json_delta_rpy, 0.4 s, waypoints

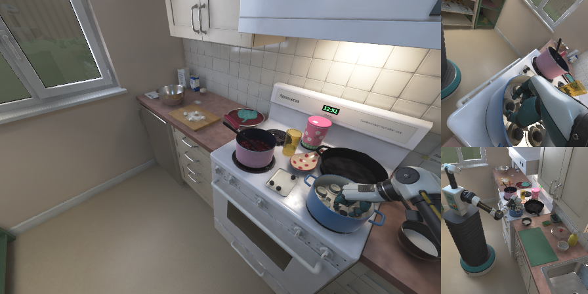R 435 -432 1003, 0 0 -100, 49 87 0, 16, tips 15 25 124, 15 68 125, 6 43 74, -10 40 66, -21 39 59. Base. Head 2 38. Camera 77 -3 1564, 79 3 -62, 3 -100 0

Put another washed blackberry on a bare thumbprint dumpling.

{"arm": {"position": {"x": 1.7, "y": 0.8, "z": 28.3}, "rotation": {"roll": 0.1, "pitch": 0.0, "yaw": -0.5}, "thumb": {"thumb_x": -0.2, "thumb_y": 0.0, "thumb_z": 0.0}, "index": {"index_x": -0.1, "index_y": -0.4, "index_z": 0.0}, "middle": {"middle_x": 0.4, "middle_y": 0.2, "middle_z": 0.7}, "ring": {"ring_x": 0.0, "ring_y": -0.1, "ring_z": 0.0}, "little": {"little_x": -0.7, "little_y": -0.3, "little_z": 0.1}}, "base": {"forward": 0.1, "left": 0.1, "turn_left": 0.0}}
